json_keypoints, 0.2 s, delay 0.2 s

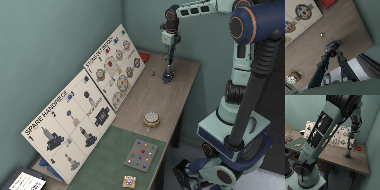R 484 -22 984, 1 0 -100, 13 -99 0, 27. Camera -383 925 1914, 55 -47 -69, -66 -76 0
{"arm": {"points": [483.3, -22.5, 1104.4, 480.9, 1.3, 984.4, 487.2, -45.5, 984.3]}}

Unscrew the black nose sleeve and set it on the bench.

{"arm": {"points": [483.9, -2.4, 1142.7, 488.9, 8.1, 1022.8, 479.5, -10.1, 1022.6]}}
